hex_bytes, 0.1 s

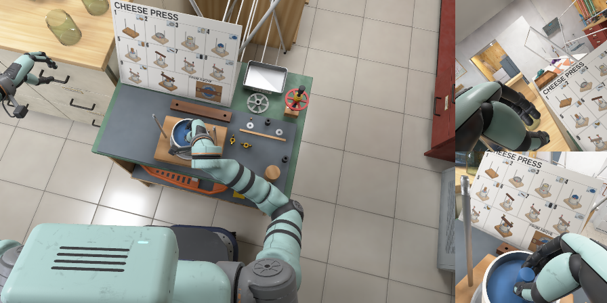R -124 927 342, -47 87 13, 24 -2 97, 16, tips 13 25 104, 18 53 105, 3 53 105. L -457 727 435, 30 89 35, -21 42 -88, 19, tips 13 -23 105, 18 -55 106, 3 -55 105. Base. Camera 1069, 0 96 29, 100 0 0

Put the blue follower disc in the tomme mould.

800800800800800800FD5800800800800800800800800800800800800800800800C3B800800800800800800800800800800800800
